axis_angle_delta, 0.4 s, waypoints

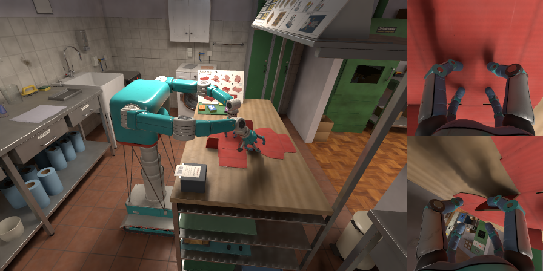R 706 -180 74, 63 25 -73, -16 97 19, 60, tips 0 -37 123, 37 0 123, 0 36 123, -37 0 123. L 565 31 15, 0 0 -100, -70 -72 -1, 60, tips 0 37 123, 37 0 123, 0 -37 123, -37 0 123. Base. Camera 479 -1111 688, -7 85 -52, 100 10 3

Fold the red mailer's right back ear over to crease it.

right position: 0.1 4.1 1.8; rotation: -0.95 0.20 -0.22 8.9; gripper: 6.0; thumb: 0.0 0.0 0.0; index: 0.0 0.0 0.0; middle: 0.0 0.0 0.0; ring: 0.0 0.0 0.0
left position: 0.1 0.0 -1.2; rotation: -0.62 -0.69 0.36 0.2; gripper: 6.1; thumb: 0.0 0.0 0.0; index: 0.5 0.0 0.2; middle: 0.0 0.0 0.0; ring: 0.7 0.0 0.0
base: 0.0 0.0 0.0
